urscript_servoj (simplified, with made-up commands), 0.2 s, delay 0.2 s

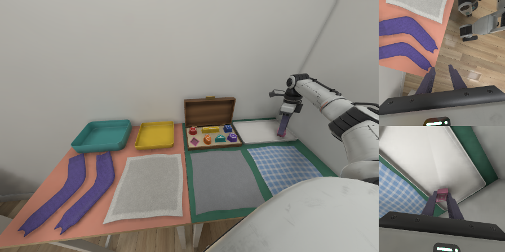R joints 50 75 -38 45 66 -99 -50, 325 -736 820, -17 -5 -98, 25 -97 0, 31. L joints 95 65 -82 115 98 -101 -39, 400 300 934, 0 0 -100, -100 0 0, 44. Torso joints 292. Base. Head -31 39. Camera 143 -44 1272, 66 -40 -64, -51 -86 0
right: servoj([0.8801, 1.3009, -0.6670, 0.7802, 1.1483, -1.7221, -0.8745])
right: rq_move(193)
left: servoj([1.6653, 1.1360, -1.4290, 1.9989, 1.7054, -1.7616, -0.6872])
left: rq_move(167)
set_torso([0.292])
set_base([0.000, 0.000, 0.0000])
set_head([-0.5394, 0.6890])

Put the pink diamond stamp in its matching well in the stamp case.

right: servoj([0.9743, 1.3288, -0.6621, 0.8684, 1.1187, -1.8457, -0.8323])
right: rq_move(255)
left: servoj([1.6636, 1.1367, -1.4300, 1.9998, 1.7038, -1.7595, -0.6874])
set_torso([0.293])
set_base([0.000, 0.000, 0.0003])
